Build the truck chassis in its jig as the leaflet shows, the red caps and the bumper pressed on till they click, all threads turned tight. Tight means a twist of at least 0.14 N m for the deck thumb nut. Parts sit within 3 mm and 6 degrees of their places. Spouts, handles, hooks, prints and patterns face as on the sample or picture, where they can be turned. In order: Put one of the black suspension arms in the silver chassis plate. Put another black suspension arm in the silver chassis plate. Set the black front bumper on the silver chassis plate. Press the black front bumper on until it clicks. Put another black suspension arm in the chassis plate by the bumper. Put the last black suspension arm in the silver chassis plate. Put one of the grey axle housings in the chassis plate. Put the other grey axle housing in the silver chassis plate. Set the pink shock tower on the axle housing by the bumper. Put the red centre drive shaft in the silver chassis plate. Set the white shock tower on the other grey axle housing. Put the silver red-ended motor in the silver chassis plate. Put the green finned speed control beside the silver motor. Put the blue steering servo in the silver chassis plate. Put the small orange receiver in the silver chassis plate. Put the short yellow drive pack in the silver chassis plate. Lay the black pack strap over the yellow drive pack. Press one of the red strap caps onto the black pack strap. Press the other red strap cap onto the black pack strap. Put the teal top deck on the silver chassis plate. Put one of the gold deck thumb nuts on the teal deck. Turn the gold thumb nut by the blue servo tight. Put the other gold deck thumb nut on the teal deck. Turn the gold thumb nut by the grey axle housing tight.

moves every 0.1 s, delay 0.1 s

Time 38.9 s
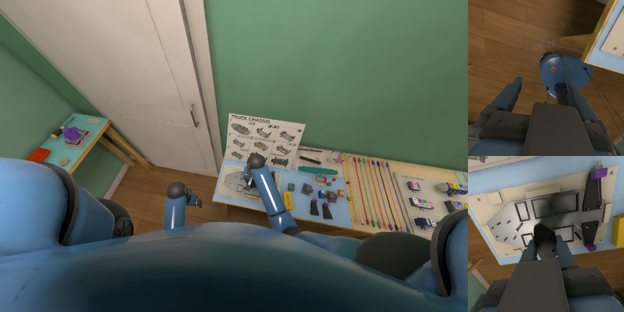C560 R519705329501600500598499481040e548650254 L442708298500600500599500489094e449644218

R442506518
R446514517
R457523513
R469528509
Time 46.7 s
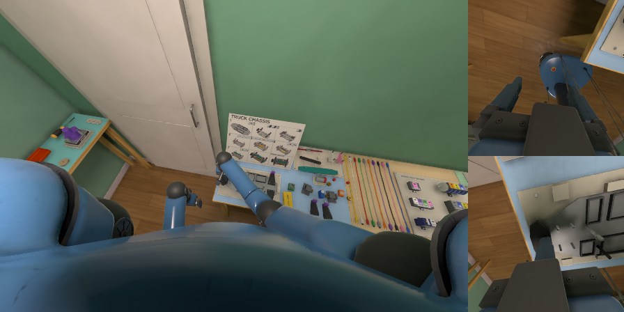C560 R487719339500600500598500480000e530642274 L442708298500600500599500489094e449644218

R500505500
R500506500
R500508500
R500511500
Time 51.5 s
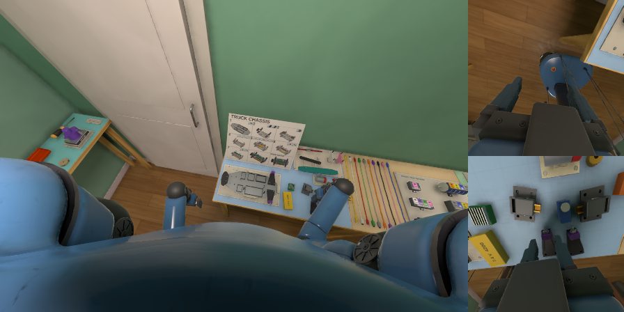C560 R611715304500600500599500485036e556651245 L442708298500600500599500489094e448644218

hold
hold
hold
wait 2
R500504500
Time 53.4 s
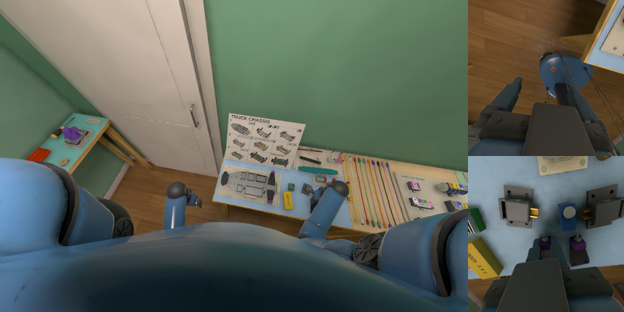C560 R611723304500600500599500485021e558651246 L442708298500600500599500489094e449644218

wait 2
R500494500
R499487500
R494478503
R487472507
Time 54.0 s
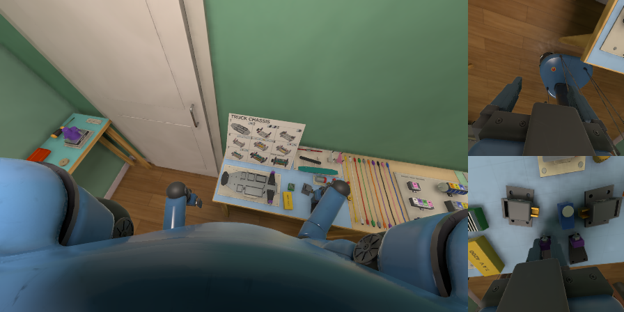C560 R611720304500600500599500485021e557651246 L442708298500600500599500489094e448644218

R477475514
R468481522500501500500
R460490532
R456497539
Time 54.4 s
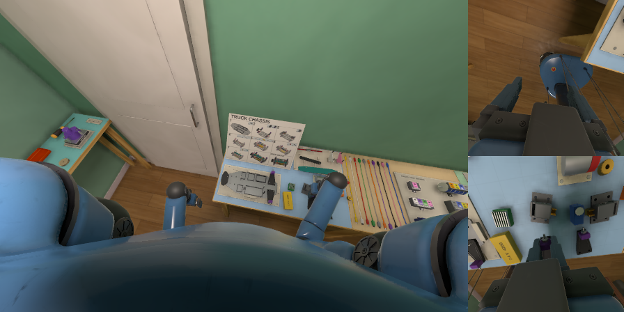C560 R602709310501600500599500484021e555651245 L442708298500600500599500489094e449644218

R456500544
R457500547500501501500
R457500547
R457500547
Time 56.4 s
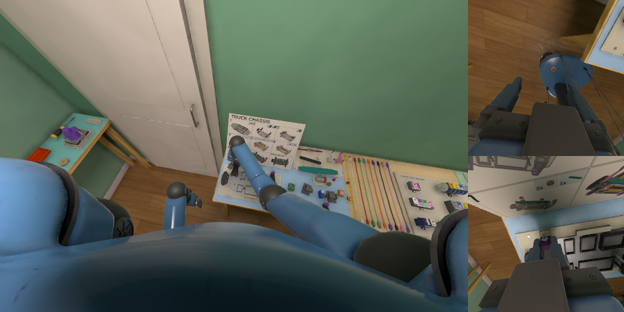C560 R502714358500600500598500481021e533636287 L442708298500600500599500489094e449644218

hold
hold
hold
R500500500
hold
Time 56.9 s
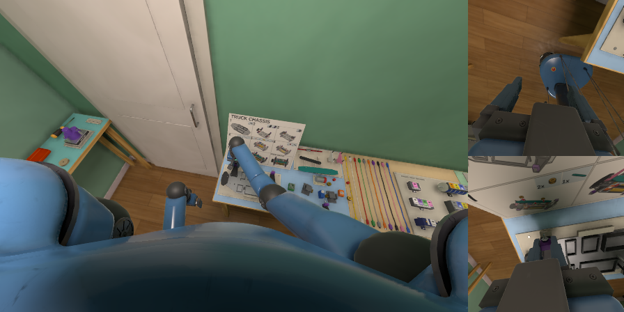C560 R501715358500600500598500481021e533636287 L442708298500600500599500489094e449644218

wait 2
R500500500
R500502500
R500503500
R500504500
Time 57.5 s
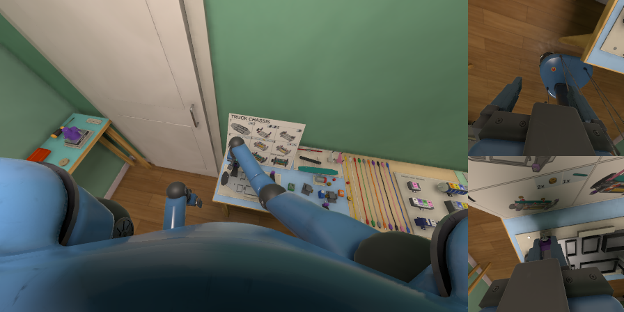C560 R501716358500600500598500481021e532636287 L442708298500600500599500489094e449644218

R500504500
R500504500
R500504499
R500504499
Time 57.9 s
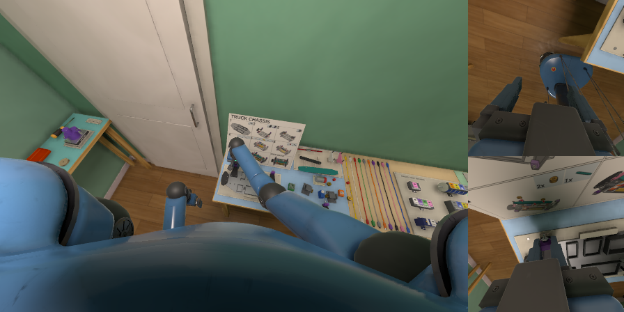C560 R501718358500600500598500481021e532636288 L442708298500600500599500489094e449644218

R500505500
R500504500
R500504500
R500504500
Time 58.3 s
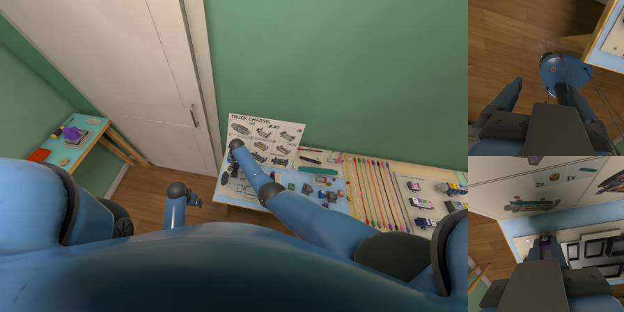C560 R501720358500600500598500481021e532635289 L442708298500600500599500489094e449644218

hold
hold
hold
R500500500500500500510
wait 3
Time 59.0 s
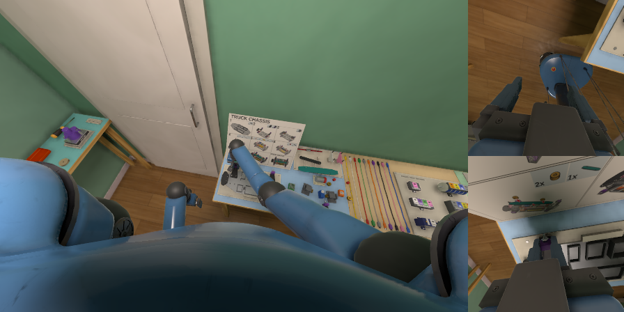C560 R501721358500600500598500481021e532635289 L442708298500600500599500489094e449644218

hold
hold
hold
hold
R500494500
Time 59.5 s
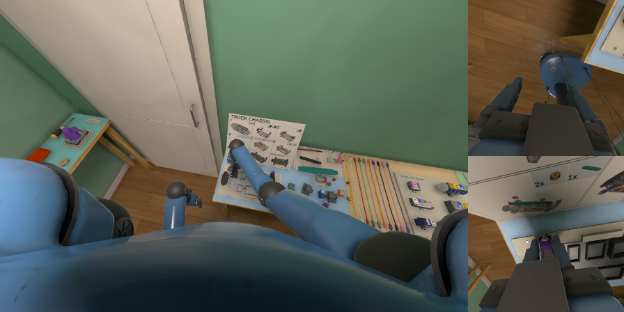C560 R501721358500600500598500481031e532635289 L442708298500600500599500489094e449644218

R500488500
R501482499
R503479497500500500505
R511484494500499500500
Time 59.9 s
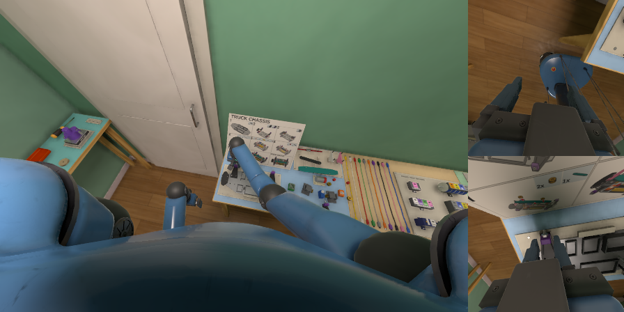C560 R501715358500600500598500481031e533636287 L442708298500600500599500489094e449644218

R521492490
R533497485500499500500
R544499480500498500500
R552500476
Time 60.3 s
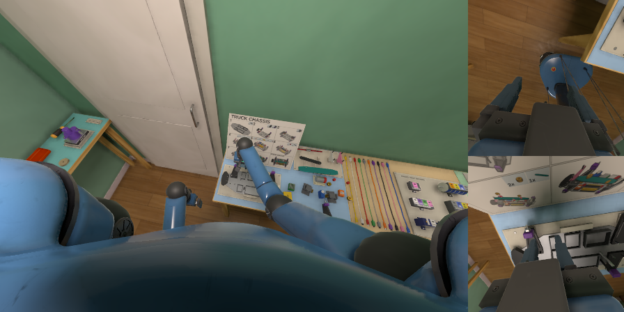C560 R513711352499600500598501483036e539642279 L442708298500600500599500489094e449644218

R556500474500498499500
R557501473500498499500
R556501473500498500500
R556500474500498500500
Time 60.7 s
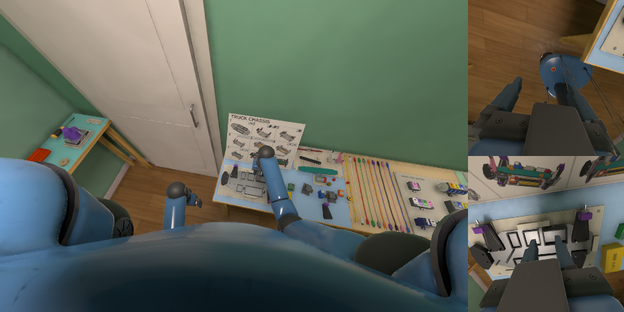C560 R537711341499600500599501485036e549648263 L442708298500600500599500489094e448644218

R557500474499498499500
R557501474499498499500
R557501474500498499500
R558500474500498499500
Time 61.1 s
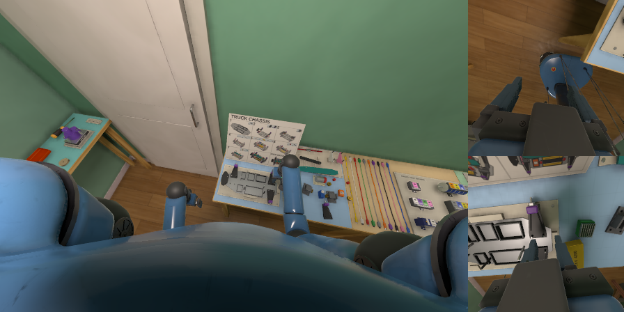C560 R563711329499600500599501489036e554651251 L442708298500600500599500489094e449644218

R557500474500498499500
R557501473500498499500
R558501474500498499500
R558500474499498499500
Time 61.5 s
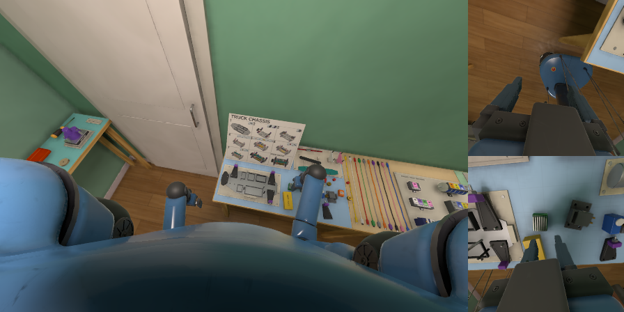C560 R588711317499600501600501492036e554651244 L442708298500600500599500489094e449644218

R558500474499498499500
R556500475500498499500
R553501477500498499500
R544503480499498499500
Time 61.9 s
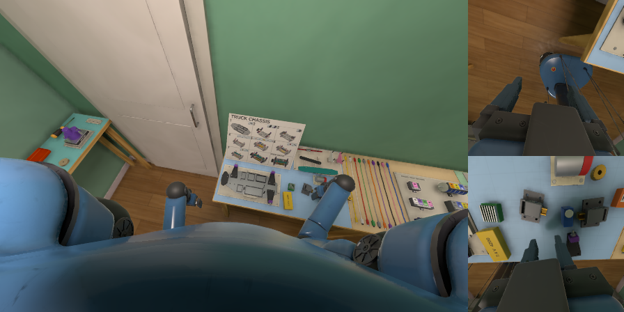C560 R613711305499600501600501495036e557651246 L442708298500600500599500489094e449644218

R534505485
R522507491
R510508496
R504506499
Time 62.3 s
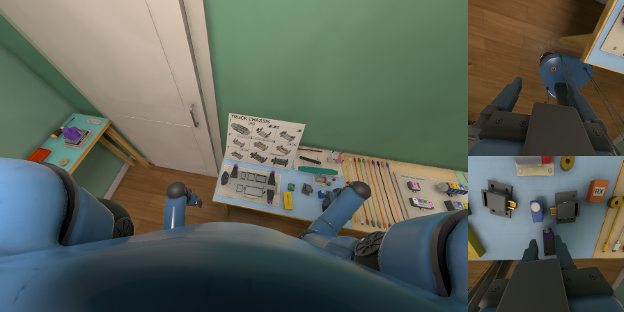C560 R625714299499600500600501496036e563650249 L442708298500600500599500489094e448644218

R502503500
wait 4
R500500500
hold
hold
R500503500500499500500
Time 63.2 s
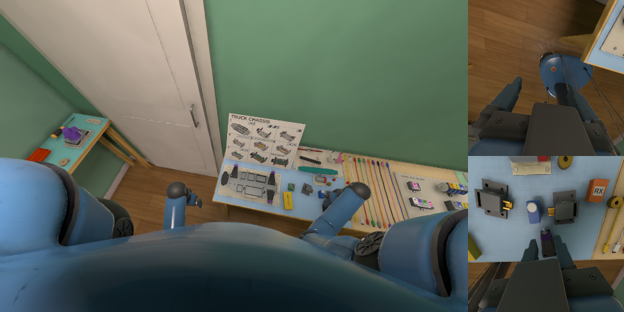C560 R626715299500600500600500496036e564650250 L442708298500600500599500489094e449644218

R500507500
R500513500
R500516500
R500514500
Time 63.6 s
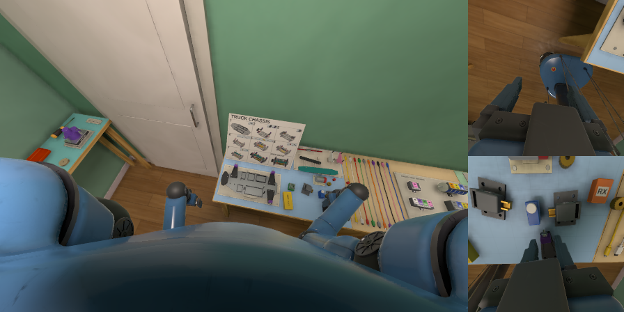C560 R626718299500600500600500497036e564650250 L442708298500600500599500489094e449644218

R500509500
hold
hold
R500500500500500500464
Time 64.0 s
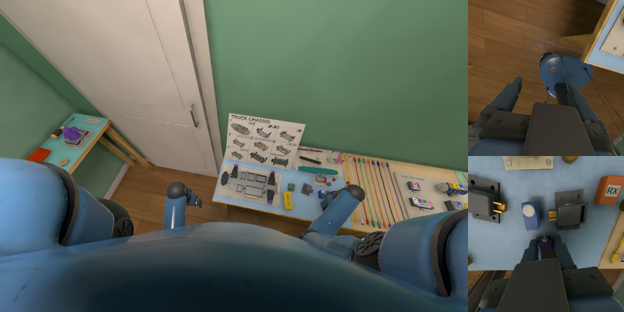C560 R626723299500600500600500497036e565650250 L442708298500600500599500489094e449644218

hold
hold
hold
hold
hold
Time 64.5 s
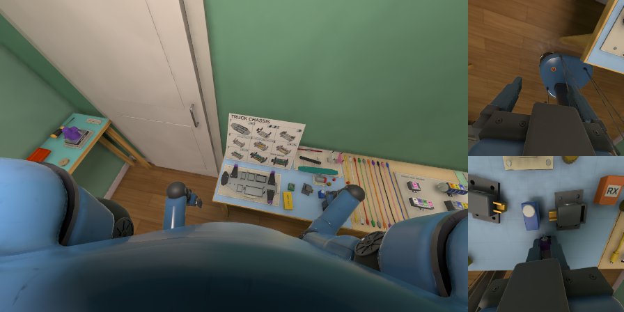C560 R626723299500600500600500497021e565650250 L442708298500600500599500489094e449644218

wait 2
R499494500
R499488500
R496479500500497500500
R491470501500494500500
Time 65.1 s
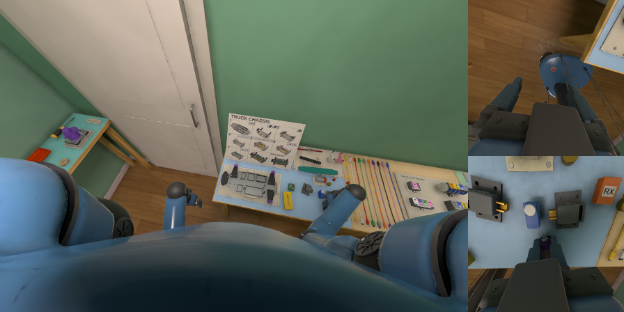C560 R626720299500600500600500497021e564650250 L442708298500600500599500489094e448644218

R481467503500488500500
R469470504500481500500
R457479505500473500500
R447488506500466501500
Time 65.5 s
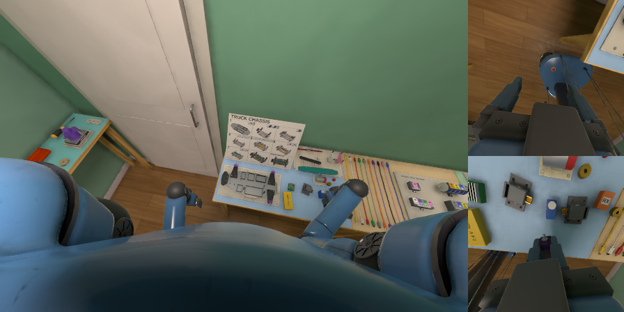C560 R618707300501600500599499516021e558651246 L442708298500600500599500489094e448644218

R442495506500463501500
R440499507500462501500
R440500507500461501500
R440501507500461501500
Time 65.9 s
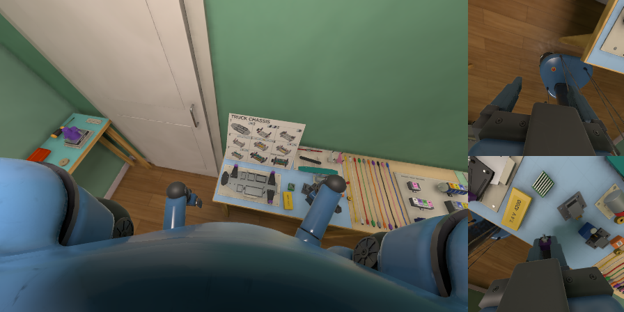C560 R593704303500600500576500565021e550651236 L442708298500600500599500489094e449644218

R439501508500462501500
R439501508501462501500
R440500507501461501500
R439500507500461501500
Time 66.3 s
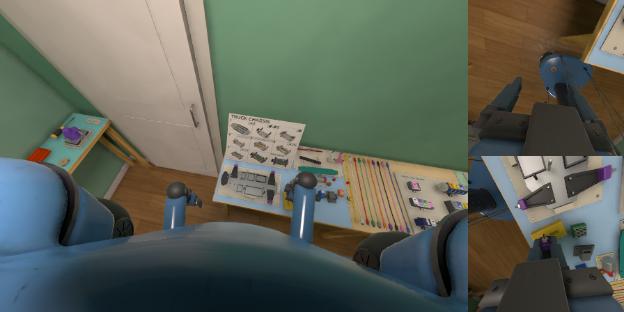C560 R566704306501600500527500596021e550650228 L442708298500600500599500489094e449644218

R439501507500461501500
R440501508500461501500
R439500508500461501500
R439500508499462501500
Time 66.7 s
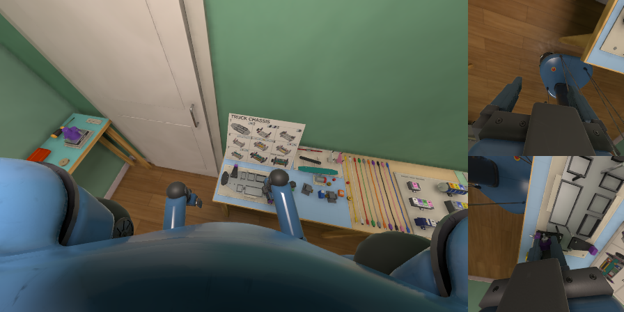C560 R540704310501600500468500595021e555651231 L442708298500600500599500489094e449644218

R439501508499462501500
R439501508500462501500
R443504507500464501500
R448510506500467501500
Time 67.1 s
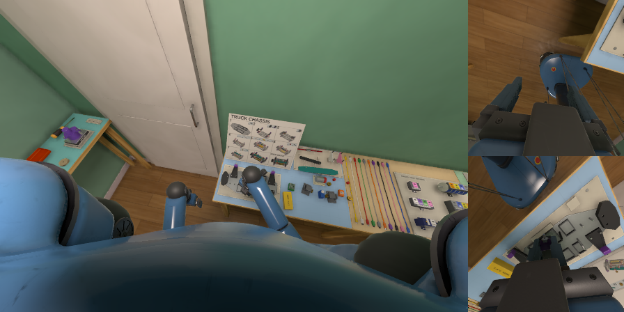C560 R513704313501600500421501561021e551651243 L442708298500600500599500489094e449644218

R459518505500474501500
R470524504500481501500
R483520503500489501500
R493512502501495501500
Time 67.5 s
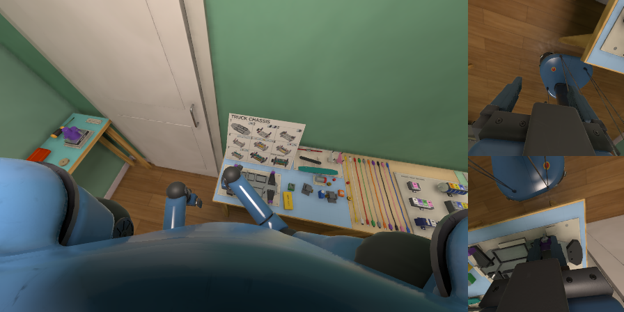C560 R495711315500600500403501524021e544650252 L442708298500600500599500489094e449644218

R498506500
R499503500
hold
hold
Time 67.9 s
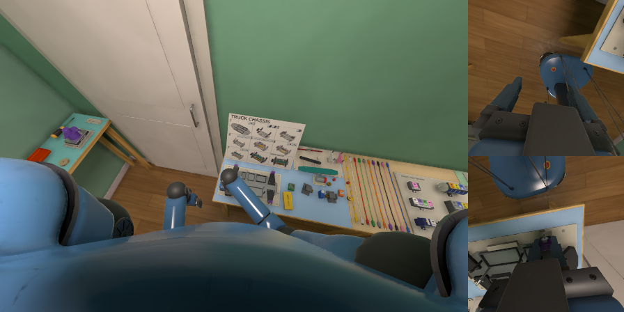C560 R492715315500600500402500520021e543650253 L442708298500600500599500489094e448644218

R500500500
hold
hold
hold
R500501500
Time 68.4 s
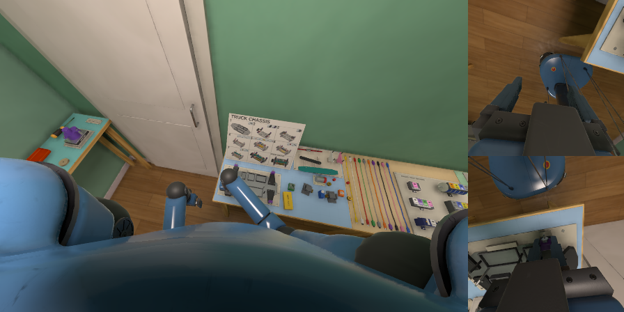C560 R492715315500600500402500520021e543650253 L442708298500600500599500489094e449644218

R500502500499499499500
R500503500
R500504500500500500500
R500504500
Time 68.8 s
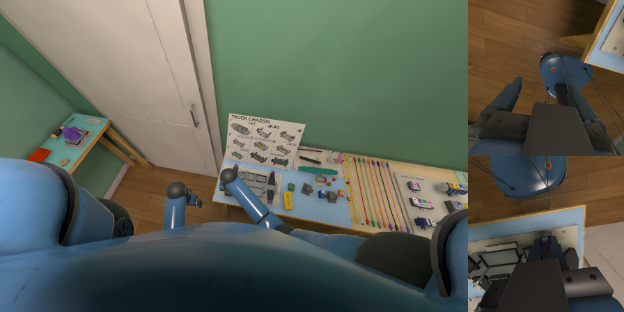C560 R492716315500600499402501519021e542650254 L442708298500600500599500489094e449644218

R500504500
R500504500
R500504500
R500504500
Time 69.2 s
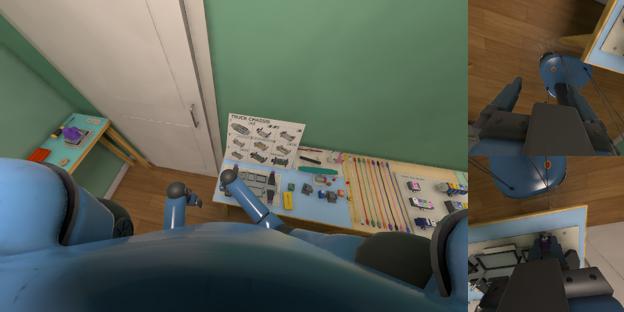C560 R492718315500600500402500519021e542650254 L442708298500600500599500489094e449644218

R500504500
R500504500
R500504500
hold
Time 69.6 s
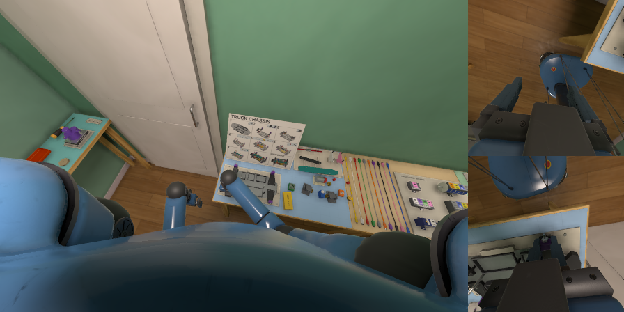C560 R492720315500600500402500519021e542650254 L442708298500600500599500489094e449644218

R500501500
hold
hold
R500500500500500500510
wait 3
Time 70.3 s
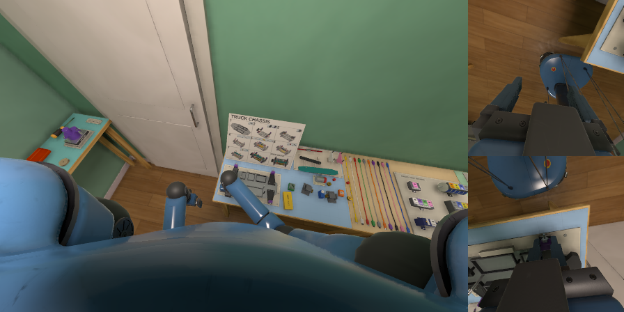C560 R492721316500600500402500519021e542650254 L442708298500600500599500489094e449644218

hold
hold
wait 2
R500494500
R501487500
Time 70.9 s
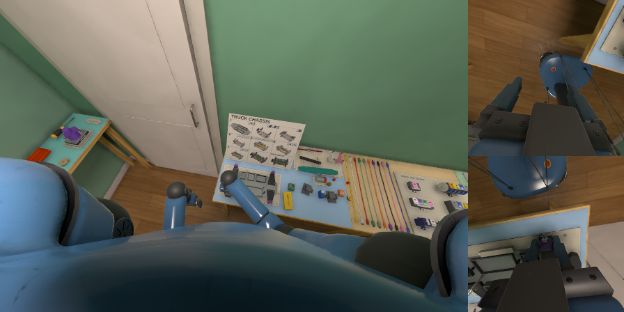C560 R492721316500600500402500519031e542650254 L442708298500600500599500489094e449644218

R505477500500502500500
R511468500500505500513
R522466501500510500500
R534470502499516500500
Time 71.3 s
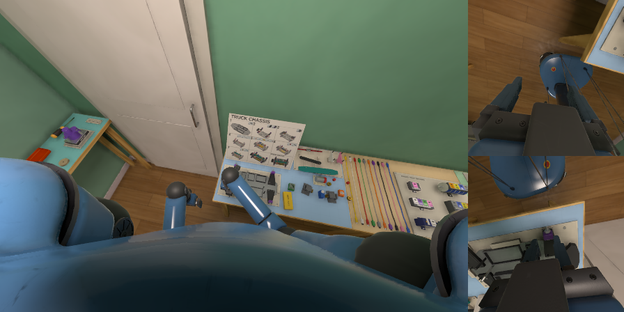C560 R495711316500600500403500523031e544650252 L442708298500600500599500489094e449644218

R547479503499522500500
R558489503500526499500
R563497503500529499500
R564500504500530499500
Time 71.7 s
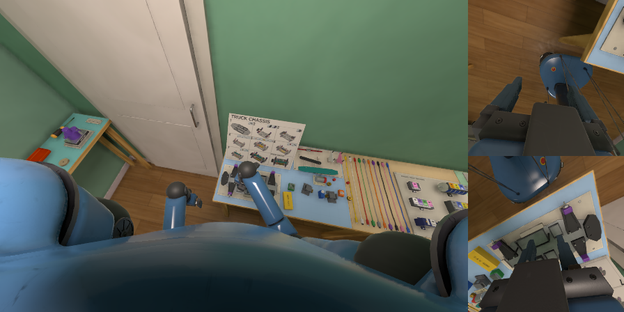C560 R514701317500600500414500552044e550651246 L442708298500600500599500489094e449644218

R564500504500530499500
R564500504500529499500
R564501504500529499500
R564501504500530499500
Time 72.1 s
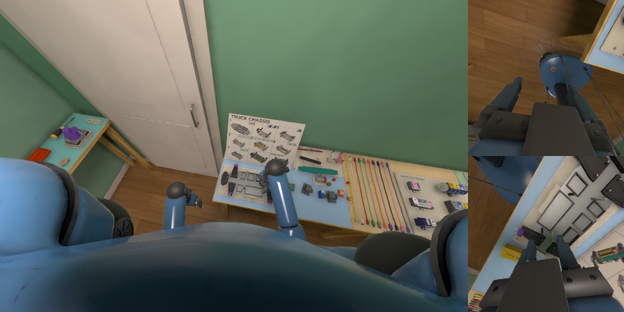C560 R543701319499600500446500584044e553651240 L442708298500600500599500489094e449644218

R564501504500530499500
R564500504500530499500
R564500504500529499500
R564502504500529499500
